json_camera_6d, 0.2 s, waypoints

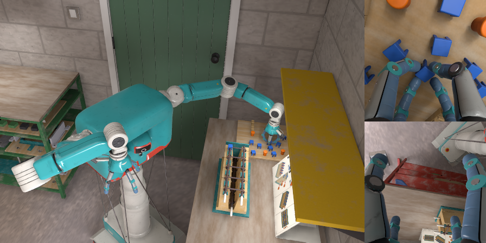R -218 212 1204, -1 78 63, 68 -45 57, 126, tips 0 -73 123, 72 0 123, 0 72 123, -72 0 123. L 498 110 1875, -1 78 63, -40 57 -72, 21, tips 0 17 124, 19 0 123, 0 -18 123, -19 0 123. Base. Camera 1287, 1 -78 -62
{"right": {"position": [-0.218, 0.212, 1.204], "rotation": [-0.729, -0.438, 0.526, 0.685, -0.454, 0.570], "gripper": 0.126, "thumb": [0.000, -0.073, 0.123], "index": [0.072, 0.000, 0.123], "middle": [0.000, 0.072, 0.123], "ring": [-0.072, 0.000, 0.123]}, "left": {"position": [0.498, 0.110, 1.875], "rotation": [0.915, 0.260, -0.307, -0.403, 0.570, -0.716], "gripper": 0.021, "thumb": [0.000, 0.017, 0.124], "index": [0.019, 0.000, 0.123], "middle": [0.000, -0.018, 0.123], "ring": [-0.019, 0.000, 0.123]}, "base": [0.000, 0.000, 0.000]}

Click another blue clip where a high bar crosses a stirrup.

{"right": {"position": [-0.218, 0.212, 1.204], "rotation": [-0.728, -0.435, 0.529, 0.685, -0.447, 0.575], "gripper": 0.126, "thumb": [0.000, -0.073, 0.123], "index": [0.072, 0.000, 0.123], "middle": [0.000, 0.072, 0.123], "ring": [-0.072, 0.000, 0.123]}, "left": {"position": [0.498, 0.110, 1.874], "rotation": [0.915, 0.260, -0.307, -0.403, 0.570, -0.716], "gripper": 0.004, "thumb": [0.000, 0.009, 0.121], "index": [0.011, 0.000, 0.121], "middle": [0.000, -0.011, 0.121], "ring": [-0.013, 0.000, 0.121]}, "base": [0.000, 0.000, -0.001]}
